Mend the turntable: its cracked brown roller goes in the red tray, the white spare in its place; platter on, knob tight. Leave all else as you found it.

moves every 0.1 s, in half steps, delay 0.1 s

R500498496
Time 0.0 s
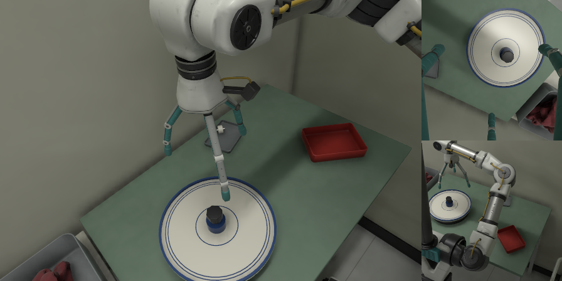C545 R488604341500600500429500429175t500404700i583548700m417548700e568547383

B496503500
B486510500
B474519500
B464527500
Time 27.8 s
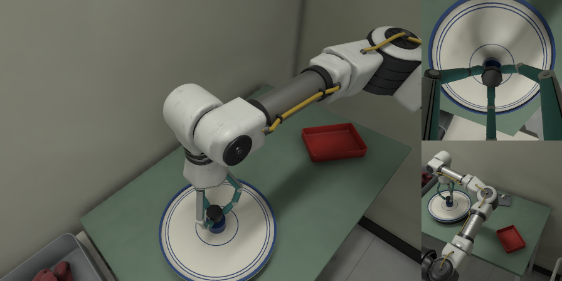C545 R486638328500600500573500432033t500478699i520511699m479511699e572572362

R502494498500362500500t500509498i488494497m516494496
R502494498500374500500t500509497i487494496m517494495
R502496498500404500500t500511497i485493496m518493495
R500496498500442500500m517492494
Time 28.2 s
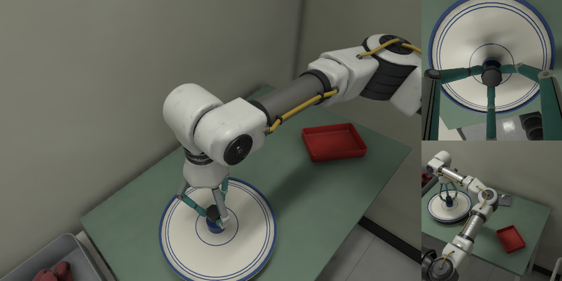C545 R486638328500600500600500504032t500478699i520511699m480511699e572575362

hold
Ri484494495
hold
hold
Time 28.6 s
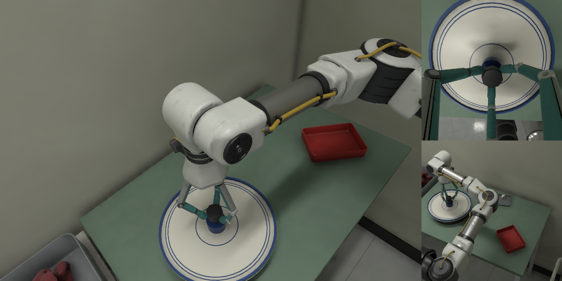C545 R486638328500600500596500529032t500478698i520511699m480511699e571577362

R502488498
R502476498e500484496
R502464500
R504458508502506500500
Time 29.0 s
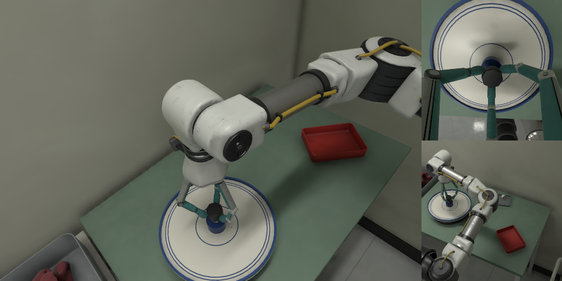C545 R486636329500600500596500529032t500479698i520511699m480511699e571576362

R509466528502518500500
R518478553500532500500
R527494583500548500500
R536506605500558500500e554506544
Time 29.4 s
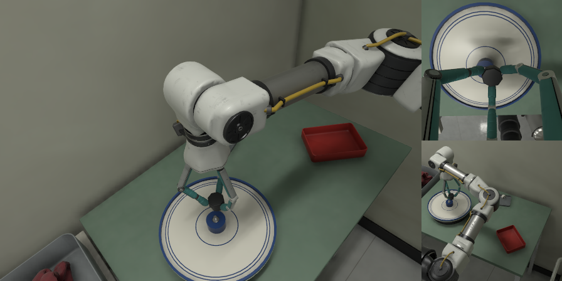C545 R488631334500600500598500518032t500479698i519512699m481512699e573573363

R539518617500566500500e560508546
R541522619500568500500e560510544
R541528621502568500500e556514540
R541532619502568500500e554522538
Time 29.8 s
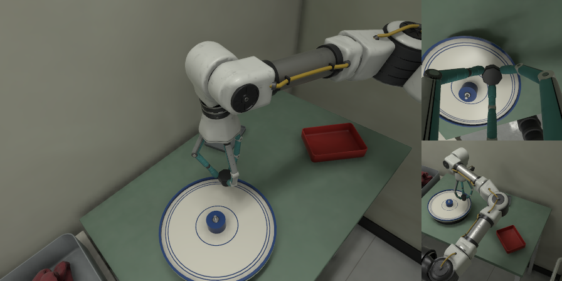C545 R494634354500600500598500481031t500479698i519512699m481512699e583573371

R538542615502566500500m516490494e547528534
R536554607502562500500e543532530
R529576585500550500500e531538525
R520592561502536500500
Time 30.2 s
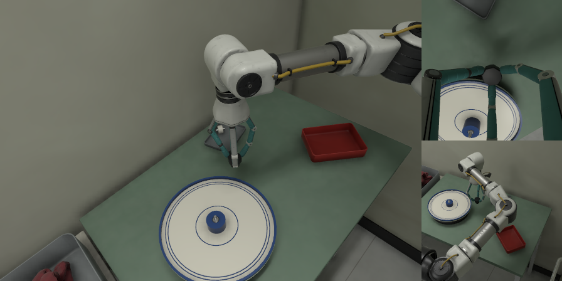C545 R500642373500600500585500447031t500479698i519512699m481512699e592577377

R513592536502522500500
R507578518502512500500
R504554506i485494495m515489495
R502536500
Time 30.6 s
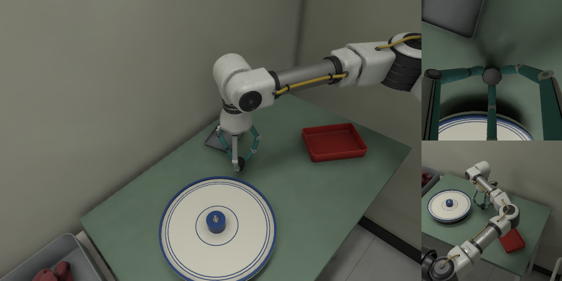C545 R503656380500600500577500436031t500479698i519512699m481512699e595584379

hold
R500512496
hold
hold
Rt500505499i493497498m508495498
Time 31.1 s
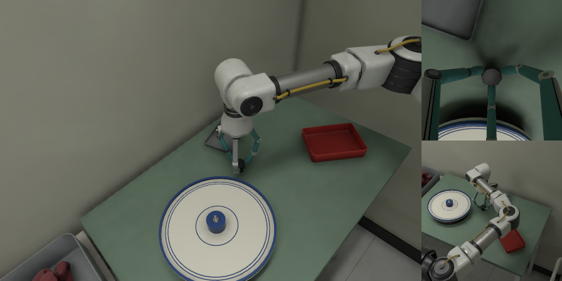C545 R503658380500600501577501436031t500478698i518512698m480511699e595586380

Rt500499500i500500501m500500501
Ri501500500m499500500
Rt500498500i501501500m499500500
Rt500498500i501501500m499501500
R500500496500500500500t500498500i502501500m498501500
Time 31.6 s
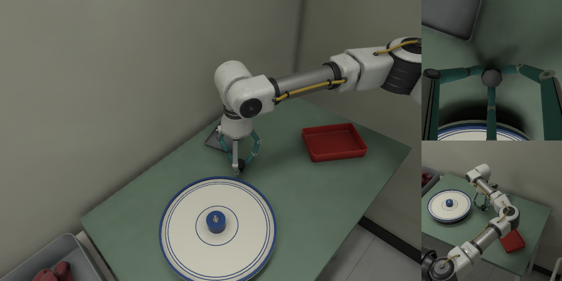C545 R503660380500600500577500436035t500476699i520513699m478512699e595587380

R500498496t500498500
Rt500499500m498501500
R500486496t500494500i505502500m495503500
R500470496t500490501i509504501m492505500
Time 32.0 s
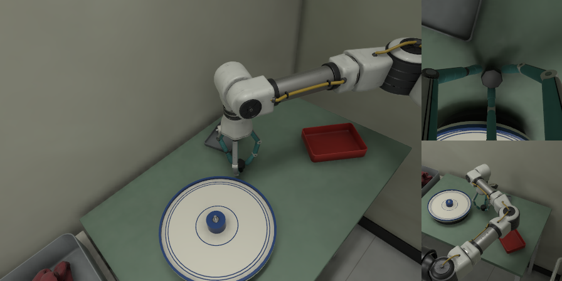C545 R503660380500600500577500436040t500474699i522514699m476513699e595587380

R500448494
R500424492e498462494
R493414472i502501500e490456488
R482418443e477456481
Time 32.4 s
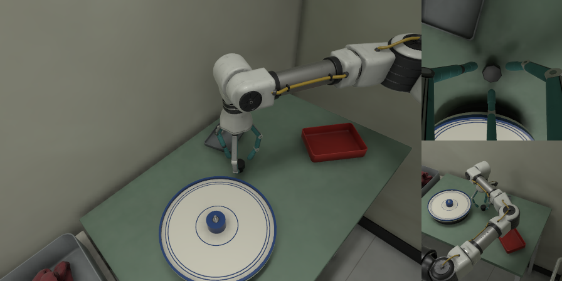C545 R503653380500600500577500436058t500464700i530518700m469518699e595584379

R472432409e463466475
R466446387e453470470
R461458375e449476466
R459462371e442476460
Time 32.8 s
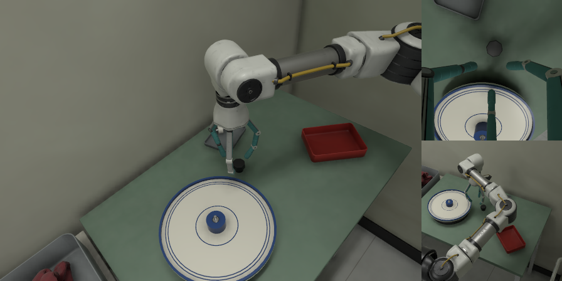C545 R499642368500600500577500436059t500464700i531518700m468518699e590577376

R459466367e440478456
R459470367e438480452
R461476373e440486452
R463482383e444488452
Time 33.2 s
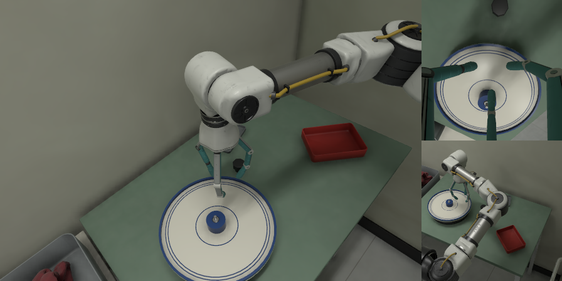C545 R492636347500600501577500436059t500464700i531518700m468518699e581572369

R472494405
R481510435
R491518462
R495516484
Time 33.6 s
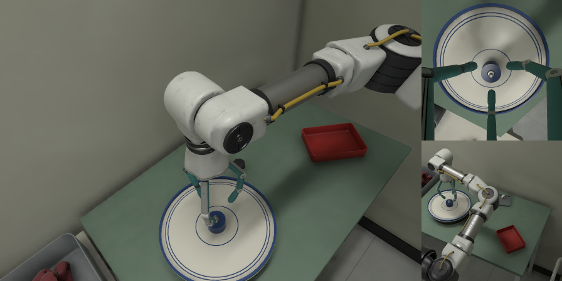C545 R487635330500600501577500436059t500464700i531518700m468518699e573571362

hold
hold
hold
R500512496
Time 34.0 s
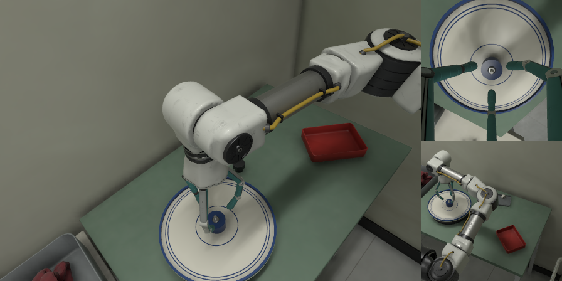C545 R486637328500600500577500436059t500464700i531518700m468518699e572572361

R500526496
R500540496
R500544498
R502544498
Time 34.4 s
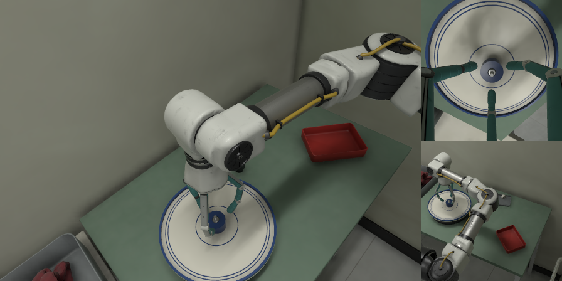C545 R486641328500600500577500436059t500464700i531518700m468518699e572574362

R502540498t500503500i498498500m502499500e500522506
R500528496t500505500i496497500m504498500e502512504
Rt500505500m504498500
Rt500505500i495498500m504498500
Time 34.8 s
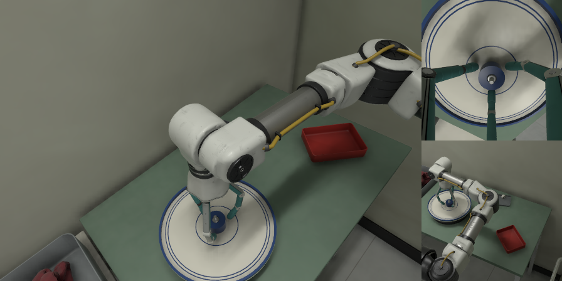C545 R486648328500600500577500436053t500468700i529516700m471517699e572577363

R500500498t500505500i495498500m504498500
Rt500505500i495498500m504498500
Rt500505500i496497500m504498500
Rt500501500i499499500m501500500
Rt500508498i490494497m510494497
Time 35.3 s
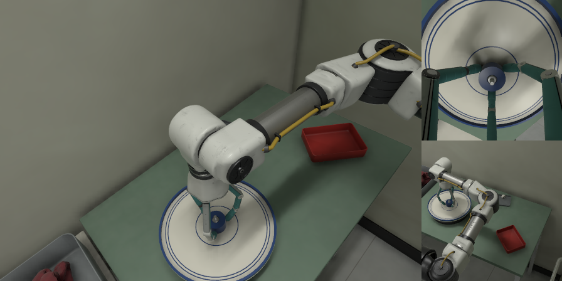C545 R486648328500600500577500436043t500473700i524514700m475515700e572577363

R502490496t500516495i480488493m520488493
R502476496t500522493i473484490m527484491
R500458496m525485491
R500440496m525485491
R500432496
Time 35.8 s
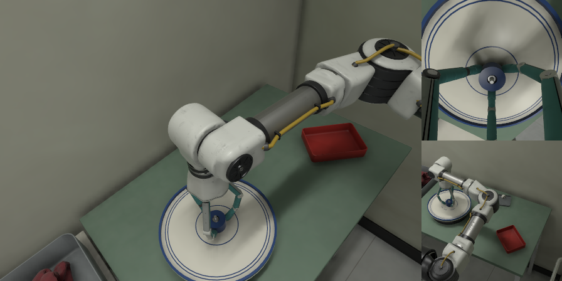C545 R486646328500600500577500436039t500475699i522514699m476514699e572577363

R500426496
R510432500e504468494
R522438501e518470505
R548454508e539476525
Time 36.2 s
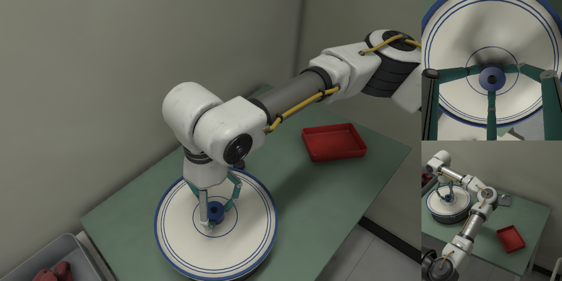C545 R486636328500600500577500436039t500475699i522514699m476514699e572572361

R577474515e564486546
R601488520e584496561
R615498524e595502564
R621500523e596506560
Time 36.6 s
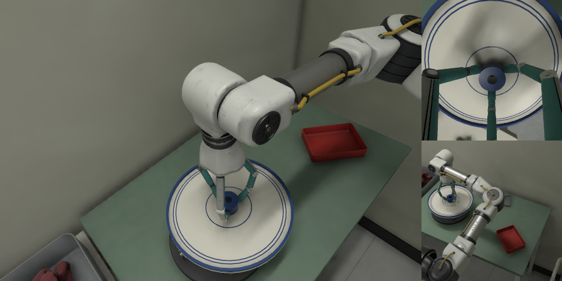C545 R497631331500600501577501436039t500475699i522514699m476514699e581568368

R621504523e600508556
R621508523e602514552
R621516523e606518548
R619526523e610520544
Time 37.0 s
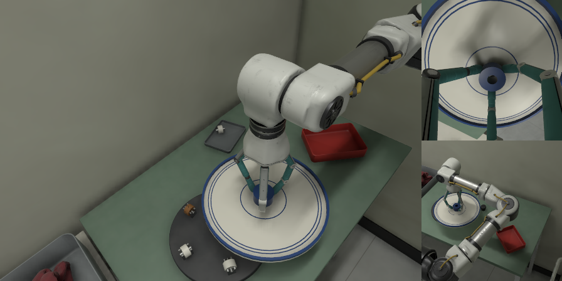C545 R516632335499600500577501436039t500475699i522514699m476514699e598569378

R615534522e608526538
R613542520e607528532
R609548520498500498500e609538528
R601560518t500519494i475483490m526486490e603542522
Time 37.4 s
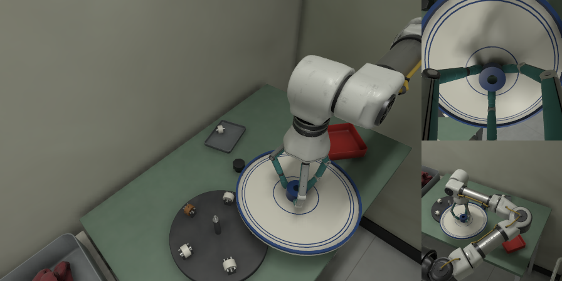C545 R536638340499600500577501436039t500475699i522514699m476514699e616573384

R587576517e593552518
R562584512e564552512
R538578505e542548508
R518562499e520540505
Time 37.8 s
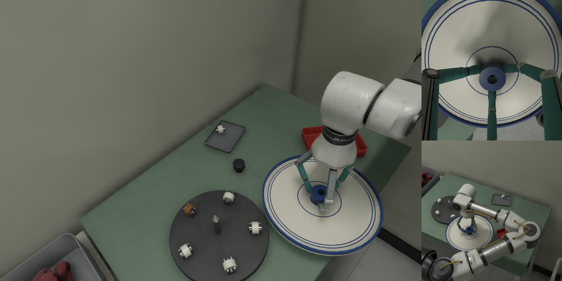C545 R551650343500600499577500436039t500475699i523513699m477514699e631581388

R508544496e512528504
R502526498e506518502
Re504508500
hold
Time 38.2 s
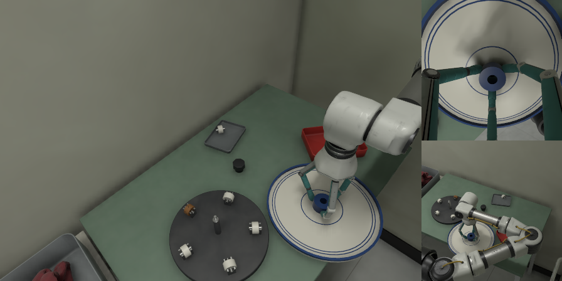C545 R553660344500600499577500436039t500475699i523513699m477514699e633586388

Ri474485490m525484491
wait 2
R500500496t500510497i486492496m513492496
Rt500501500i500499500m501500500
Rt500499500i501500500m499501500
Rt500499500i501501500m499501500
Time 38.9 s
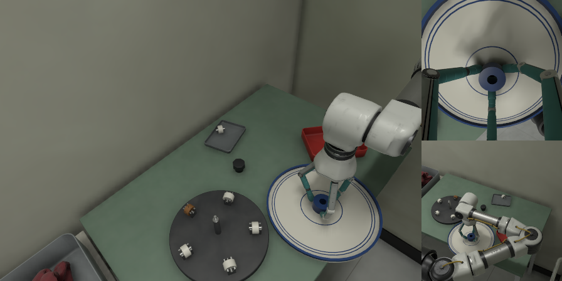C545 R553660344500600500577500436042t500474699i524514699m476514699e633586388

Rt500498500i501501500m499501500
Rt500498500i502501500m498501500
Rt500496500i503502500m497502500
Rm498501500
Rt500497500i502501500
Rm499500500
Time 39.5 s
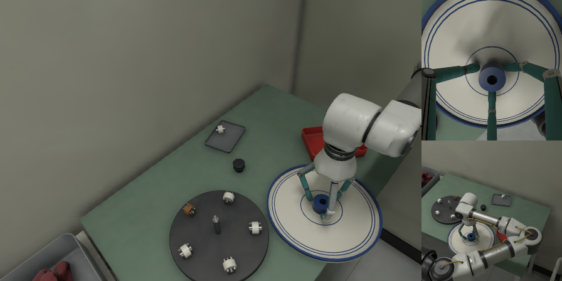C545 R553661343500600499577500436051t500469699i527516700m472517699e633586388

R500488498t500496500i503501500m497501500
R500472498
R498450498t500504500i496497500m504497500
R492432496t500504500i496497500m504498500
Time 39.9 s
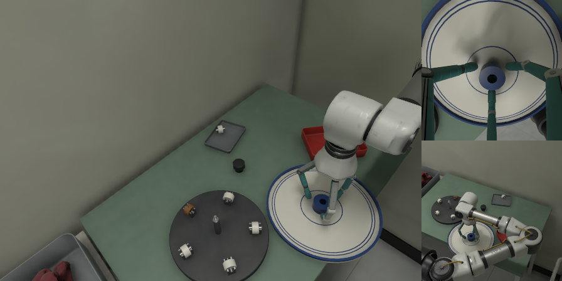C545 R553658344500600499577500436057t500465699i530517700m470517699e633586388

R472430497t500504500i496497500m504498500
R440440496t500501500i497498499m503499499
R408454498t500508498i489494497m511494497e420472489
R384462497500498500500t500501500i498499500m501499500e401474484
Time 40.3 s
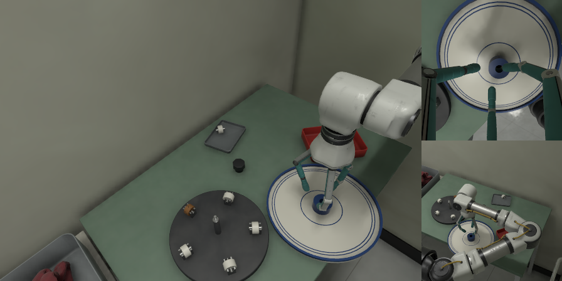C545 R548648344500600499577500436044t500470699i524514699m476515699e630581388

R372466497t500507499i491495498m509494498
R368466497t500497502i506504502m494503502
R366466497502498502500t500498501i505503501
R366468497
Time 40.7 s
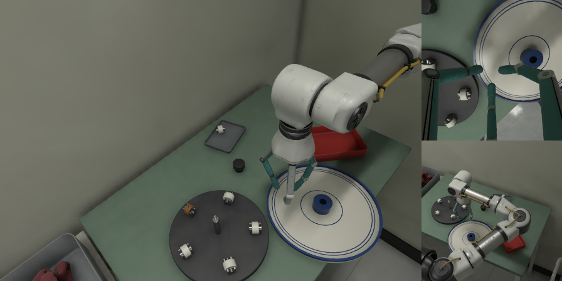C545 R527643344500600499577499436036t500474699i520512699m480512698e611576384

R366468497e390486452
R366468497e392488446
R366470497502498502500e392488438
R366474497e389494430
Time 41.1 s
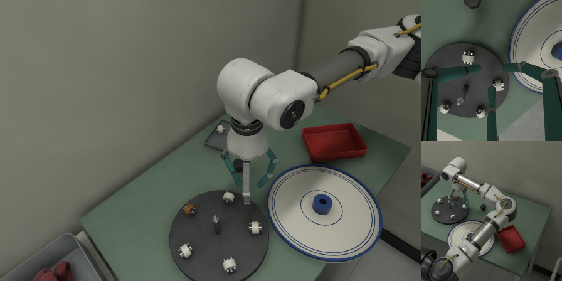C545 R504638344501600499578499437044t500472699i524514699m475514699e592574376

R366486497e391504424
R366502497500498502500e391514416
R374526497e395522412
R386548498
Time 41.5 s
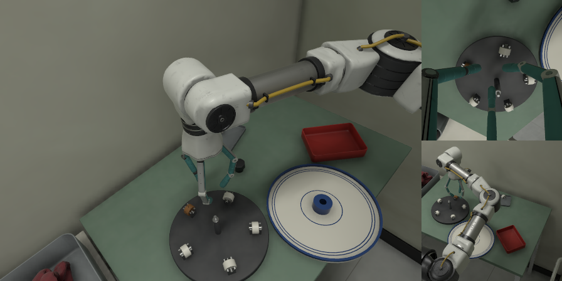C545 R482636344501600499578499438044t500472699i524514699m475514699e574574364

R410560498
R442560498
R470546499
R490526498502500502500
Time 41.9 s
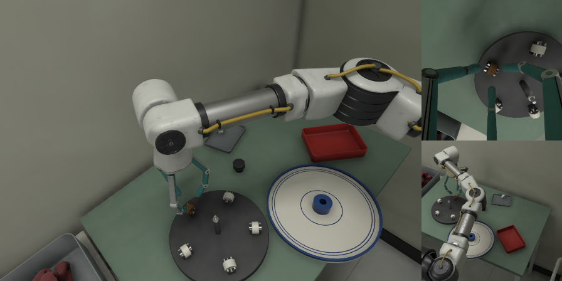C545 R467646343501600499579499438044t500472699i524514699m475514699e560579351

hold
hold
hold
hold
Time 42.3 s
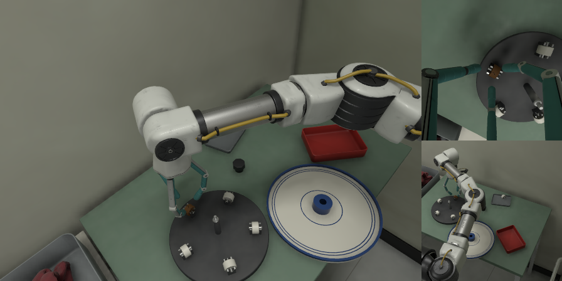C545 R467648344500600500579500438044t500472699i524514699m475514699e559581350

R500508498500498500500t500502500i498499500m503499500
R500518496t500506498i492496498m508495498
R500528496500496500500t500502500i498499500m502499500
R500532496i501501501
R502532496
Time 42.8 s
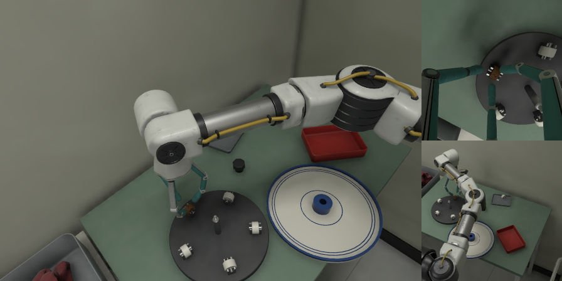C545 R466651344500600500579500439033t500476698i519511698m481511698e559583350

R502530496t500502500i498499500m502499500
R502522498t500508500i492495500m507496500
Rt500512500i489494500m510494500
Rt500503500i499499500m501499500
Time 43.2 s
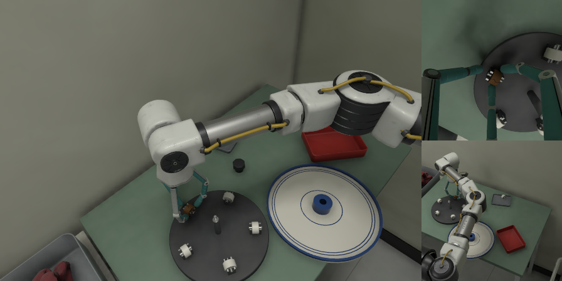C545 R467656343500600500580500440033t500477699i520511700m480511699e559586351

R500502496t500499499i495498498m505498498
Rt500502497i490495495m511495495
Rt500507497i487493495m514493495
Rt500506498
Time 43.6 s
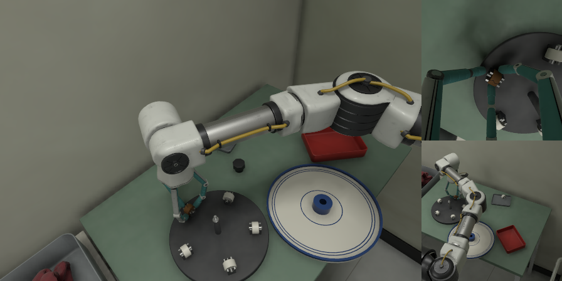C545 R467656343500600500580500440026t500482698i518509699m482510699e559586351

R500498498
R500490498t500503499
R500478498
R500462498i487495496e498478492
R500452498
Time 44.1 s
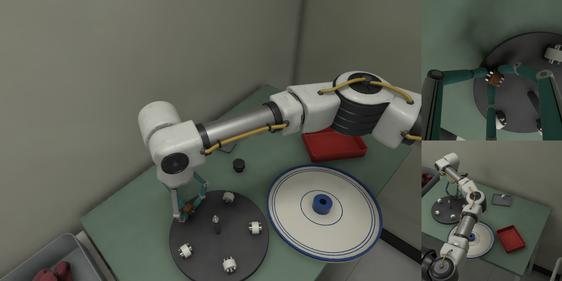C545 R467656343500600500580500440024t500485697i518509699m482509699e559586351

R508448502
R524450509500502500500m513495496
R551458522500504500500
R583472537500506500500m513496496e571484575
